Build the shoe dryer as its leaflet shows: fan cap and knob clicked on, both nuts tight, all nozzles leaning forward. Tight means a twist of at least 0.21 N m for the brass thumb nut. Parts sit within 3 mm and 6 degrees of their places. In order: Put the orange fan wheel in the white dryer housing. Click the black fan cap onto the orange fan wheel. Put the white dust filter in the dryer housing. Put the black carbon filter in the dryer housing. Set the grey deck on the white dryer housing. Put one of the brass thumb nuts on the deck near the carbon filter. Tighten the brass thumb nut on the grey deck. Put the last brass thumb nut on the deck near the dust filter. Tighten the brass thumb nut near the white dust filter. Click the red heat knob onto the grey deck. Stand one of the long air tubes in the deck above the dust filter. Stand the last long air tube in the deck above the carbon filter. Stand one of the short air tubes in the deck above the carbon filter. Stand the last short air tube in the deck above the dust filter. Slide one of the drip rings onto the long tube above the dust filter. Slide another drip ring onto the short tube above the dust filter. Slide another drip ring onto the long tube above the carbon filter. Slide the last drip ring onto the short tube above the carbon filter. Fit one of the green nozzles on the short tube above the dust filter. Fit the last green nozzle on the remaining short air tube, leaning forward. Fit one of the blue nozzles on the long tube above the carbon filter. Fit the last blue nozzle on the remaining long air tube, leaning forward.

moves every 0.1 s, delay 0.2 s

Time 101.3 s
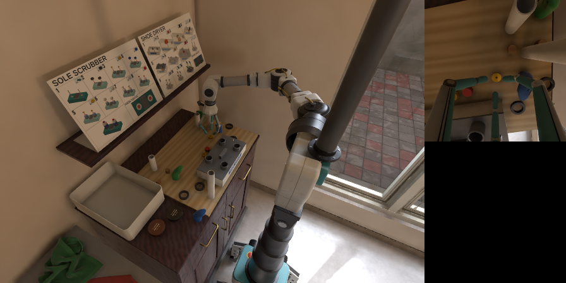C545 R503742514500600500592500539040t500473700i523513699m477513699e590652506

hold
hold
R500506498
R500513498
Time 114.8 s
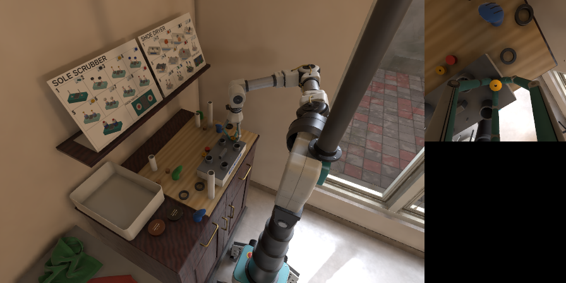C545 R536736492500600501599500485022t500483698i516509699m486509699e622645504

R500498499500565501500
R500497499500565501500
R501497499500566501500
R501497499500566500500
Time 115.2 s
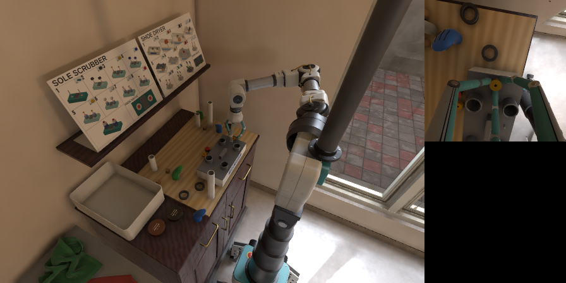C545 R535736492500600501557501418022t500483698i516509699m485509699e622645504

R501498499500565500500
R501498499500565500500
R501497499500565501500
R501497499500566501500
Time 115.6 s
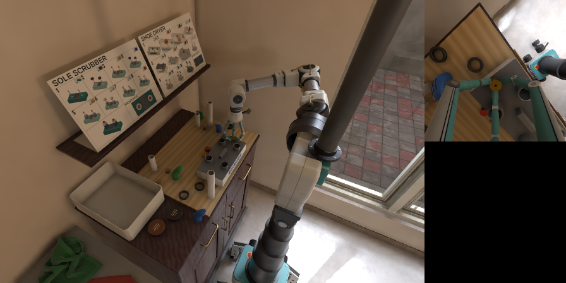C545 R536736492500600501479501402022t500483698i516509699m485509699e622645504

R501497498500562501500t500514496i479489492m519487492
R501498498500545500500t500505499i493496498m507496498
R500498499500524500500t500499500i500501500m499500500
R500499499500509500500i501501500m499501500
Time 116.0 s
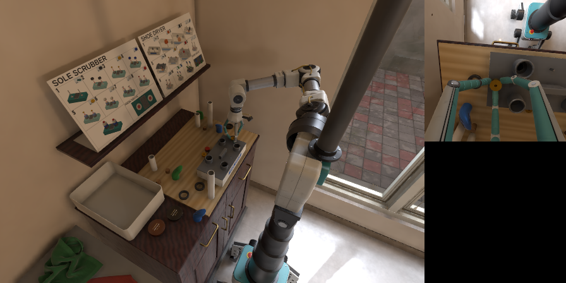C545 R536735492500600501411500455022t500483698i516509699m485509699e622645504

Rt500499500i501501500m498500500
R501499498t500498500i501501500m498501500
Rt500497500i502502500m497501500
hold
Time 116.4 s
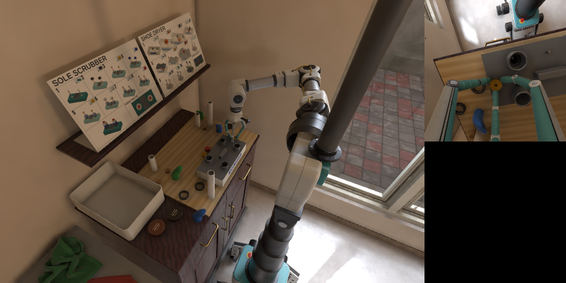C545 R536735493500600501405500468028t500480699i519511699m483510699e622645504

R500499498500496500500t500498500m497502500e501497500
R500499498500478500500t500498501e501496500
R499498499500456500500t500498501m498501500
R500498498501441499500
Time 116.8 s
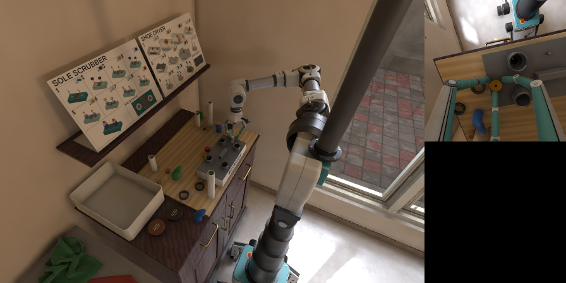C545 R536736492500600501407500464034t500477699i521512699m480512699e622645504

R500499498501436499500t500499500i501500500
R500499497501435499500
R500499498500435499500
R500498498500435499500
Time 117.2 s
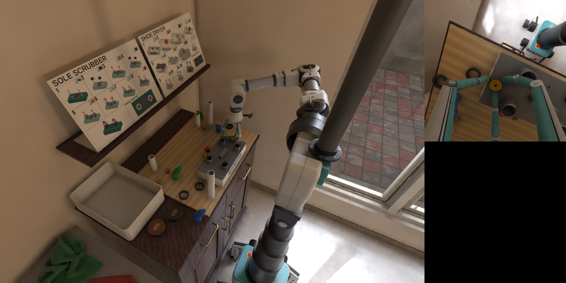C545 R536735492500600501453501412036t500475700i521512699m479512699e622645504

R500498498500435500500
R500498497500435500500
R500499497500435500500
R501499498500435499500
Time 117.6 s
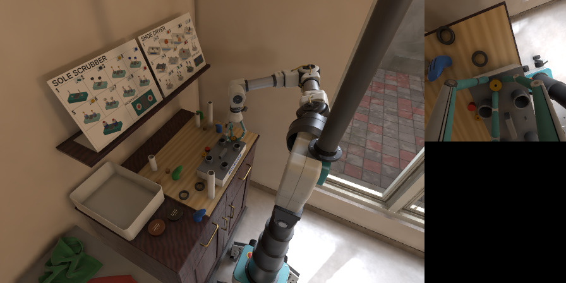C545 R535735492500600501541501409037t500475699i522512699m479512699e622645504

R501499498501435499500e502497500
R501499498501435500500
R501499498500435500500
R501499498500435499500
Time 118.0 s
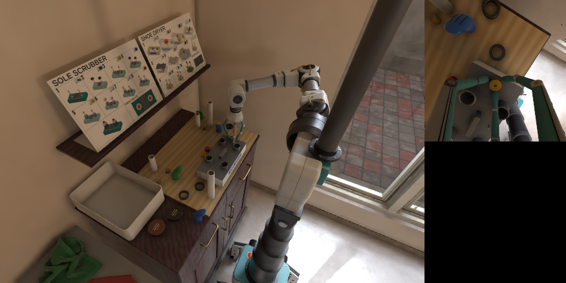C545 R536735492500600501595501468037t500475699i522512699m479512699e622645504

R501499498500435499500
R501498498500435500500
R501498499500435500500
R502498499500435500500
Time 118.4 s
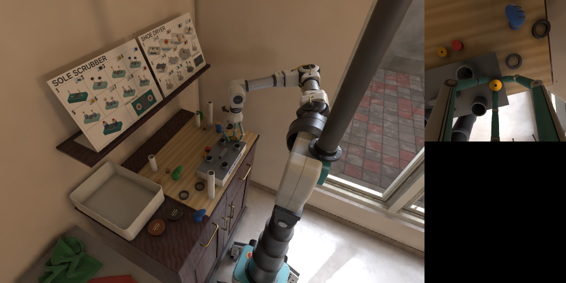C545 R536736492500600501588500547037t500475699i522512699m479512699e622645504

R501499499500435499500
R501499499500435499500e502495501
R501499499501435499500
R500498500500435500500
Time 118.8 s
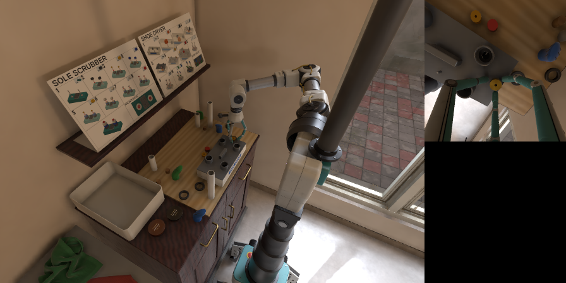C545 R536735492500600501536499593037t500475699i522512699m479512699e622645504

R501499499500435500500
R501499499500435499500
R500499499500435499500
R500498499500435499500
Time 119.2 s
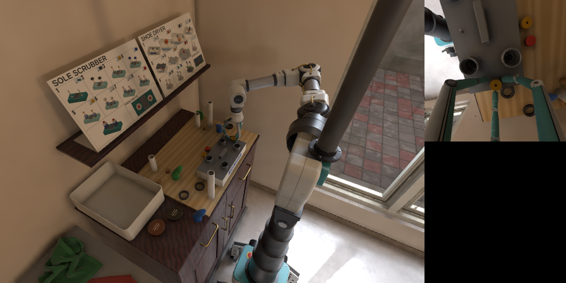C545 R536736492500600501457499590037t500475699i522512699m479512699e622644504

R500498499500438500500t500503500i498499500m502499500
R500498499500455500500t500505500i496498500m504498500
R500499499501476500500t500505500i496498500m504498500
R500499499501491500500t500505500i496498500m504498500
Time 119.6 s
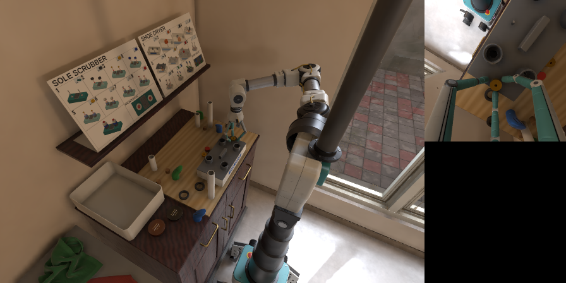C545 R536735492500600500404499527032t500478699i520511699m481511699e622644504

Rt500504500i499500500m504498500
Rt500505498i493496498m506497498
Rt500510496i486492495m512493495
Rt500514495i480488492m518489493
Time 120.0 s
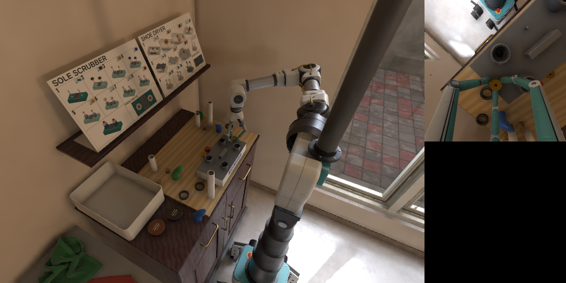C545 R536735492499600501402499519024t500482699i518510699m485509699e622644504

R500499498500504500500m517490493
R501498498500523500500
R501498498500544500500
R501498497500559501500m516490494
R501498497500564501500
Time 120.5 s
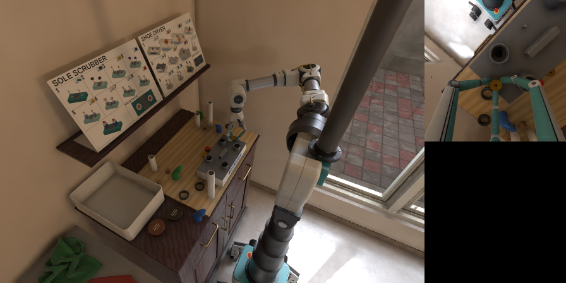C545 R536736492500600501406499535023t500483699i517509699m486509699e622644504

R501498497500565501500
R500498497500565501500t500514495i479489492m517488493
R500498497500565501500t500513496i480490493m515489494e501497500
R500498498500565501500t500514495i479489492m517488493
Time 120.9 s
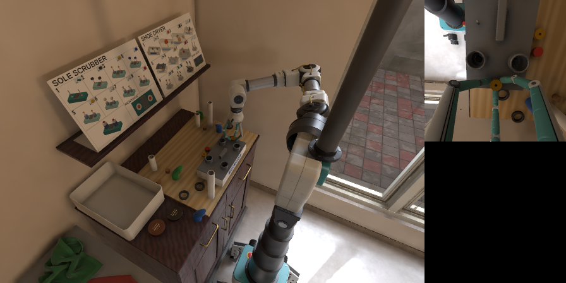C545 R536736492500600501459499591023t500483699i517509699m486509699e622645504

R500498498500565501500t500513496i480489493m516489494
R500498498500565501500
R500498498500565501500i481490493
R500498498500565501500
